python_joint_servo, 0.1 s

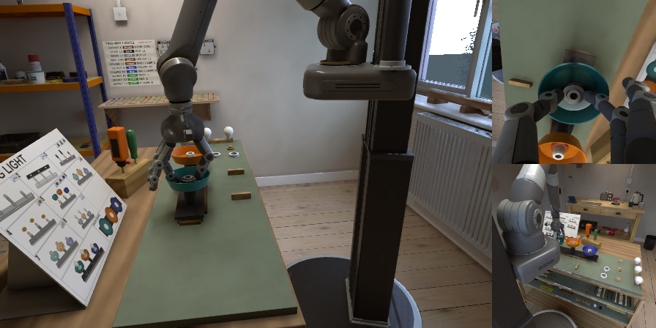R joints -32 46 6 108 -18 31 8, 469 307 131, 0 0 -100, 88 48 0, 34, tips 0 -30 175, 30 95 176, 0 27 178, -30 99 175. Torso joints 891. Base. Camera 123 1091 476, 21 -91 -35, -98 -21 -3
arm.servo_j([-0.553, 0.799, 0.109, 1.893, -0.308, 0.533, 0.144])
arm.gripper.move(0.034)
arm.move_thumb(0.000, -0.030, 0.175)
arm.move_index(0.030, 0.095, 0.176)
arm.move_middle(0.000, 0.027, 0.178)
arm.move_ring(-0.030, 0.099, 0.175)
torso.move(0.891)
base.move(0.000, 0.000, 0.000)

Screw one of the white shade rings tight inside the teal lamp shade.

arm.servo_j([-0.558, 0.799, 0.102, 1.891, -0.298, 0.534, 0.163])
arm.gripper.move(0.020)
arm.move_thumb(0.000, -0.027, 0.174)
arm.move_index(0.030, 0.095, 0.177)
arm.move_middle(0.000, 0.021, 0.176)
